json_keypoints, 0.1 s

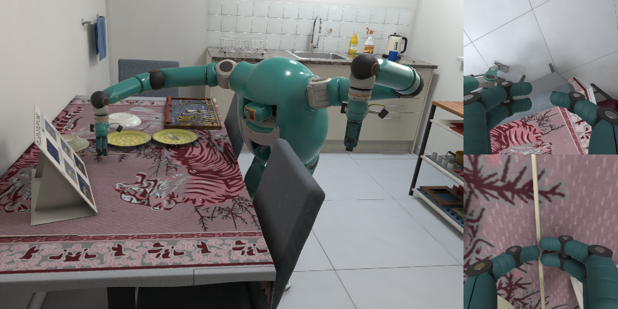R 585 -469 23, 0 0 -100, 68 74 0, 0, tips 0 -10 129, 12 7 130, -12 7 130. L 401 498 289, 0 0 -100, 94 34 0, 21, tips 0 20 130, 12 -18 130, -12 -18 130. Base. Camera 1455 888 690, -73 -57 -38, -63 77 6
{"right": {"points": [585.9, -469.1, 143.2, 578.7, -476.7, 23.3, 592.2, -462.0, 23.2], "thumb": [0.0, -9.8, 129.3], "index": [11.5, 6.6, 130.4], "middle": [-11.5, 6.7, 130.3]}, "left": {"points": [401.9, 497.9, 408.6, 420.8, 504.8, 288.5, 381.9, 490.6, 288.7], "thumb": [0.0, 20.2, 129.7], "index": [11.5, -18.4, 130.3], "middle": [-11.5, -18.3, 130.3]}, "base": [0.0, 0.0, 0.000]}

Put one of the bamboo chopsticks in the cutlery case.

{"right": {"points": [586.9, -469.5, 178.4, 579.6, -477.1, 58.4, 593.1, -462.4, 58.4], "thumb": [0.0, -7.9, 128.0], "index": [11.5, 5.3, 129.1], "middle": [-11.5, 5.6, 129.1]}, "left": {"points": [401.8, 497.9, 408.5, 420.8, 504.8, 288.4, 381.8, 490.6, 288.6], "thumb": [0.0, 20.7, 129.7], "index": [11.5, -18.5, 130.2], "middle": [-11.5, -18.4, 130.3]}, "base": [-0.2, 0.0, 0.000]}
